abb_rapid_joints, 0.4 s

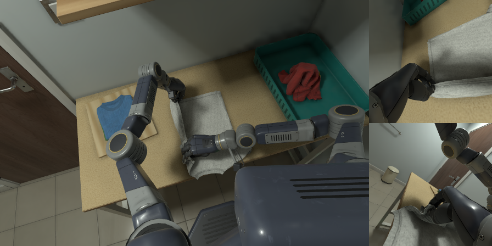R joints 40 63 -112 103 89 -10 -33, 377 92 848, 10 50 -86, 17 84 51, 0, tips 12 46 121, 17 58 126, 3 57 125, -13 51 122, -27 53 110. L joints 7 78 -76 28 92 -70 -54, 655 79 840, -7 20 -98, -34 92 21, 0, tips 17 -45 122, 22 -58 125, 4 -54 124, -12 -52 122, -27 -54 109. Torso joints 535. Base. Camera 86 115 1687, 46 -5 -88, -26 -96 -9
T_ROB_R: MoveAbsJ [39.5,63.2,-112.4,103.1,89.0,-10.5,-32.7], vmax, fine, tool0;
T_ROB_R: g_MoveTo 0.0;
T_ROB_R: Set_thumb [12.1,46.4,120.8];
T_ROB_R: Set_index [17.2,58.4,125.6];
T_ROB_R: Set_middle [2.6,57.0,125.1];
T_ROB_R: Set_ring [-12.5,51.4,121.7];
T_ROB_R: Set_little [-27.4,52.9,109.6];
T_ROB_L: MoveAbsJ [7.4,77.7,-76.5,28.2,92.0,-69.9,-54.2], vmax, fine, tool0;
T_ROB_L: g_MoveTo 0.0;
T_ROB_L: Set_thumb [17.0,-44.9,121.6];
T_ROB_L: Set_index [21.5,-58.0,125.3];
T_ROB_L: Set_middle [3.6,-54.4,123.9];
T_ROB_L: Set_ring [-12.3,-51.8,121.6];
T_ROB_L: Set_little [-27.2,-54.3,109.3];
Set_torso [535.0];
Set_base [0.0,0.0,0.0];

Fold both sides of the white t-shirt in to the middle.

T_ROB_R: MoveAbsJ [47.5,51.9,-110.1,101.1,103.9,-17.9,-59.4], vmax, fine, tool0;
T_ROB_R: Set_thumb [19.1,71.5,106.8];
T_ROB_R: Set_index [19.6,38.0,117.3];
T_ROB_R: Set_middle [4.2,47.2,120.5];
T_ROB_R: Set_ring [-12.5,51.3,121.7];
T_ROB_R: Set_little [-27.3,52.9,109.6];
T_ROB_L: MoveAbsJ [4.2,77.8,-76.8,24.1,91.9,-70.0,-55.5], vmax, fine, tool0;
T_ROB_L: g_MoveTo 0.2;
T_ROB_L: Set_thumb [16.6,-55.2,117.3];
T_ROB_L: Set_index [20.6,-47.2,121.3];
T_ROB_L: Set_middle [3.9,-51.8,122.6];
T_ROB_L: Set_ring [-12.3,-52.2,121.6];
T_ROB_L: Set_little [-27.3,-54.2,109.3];
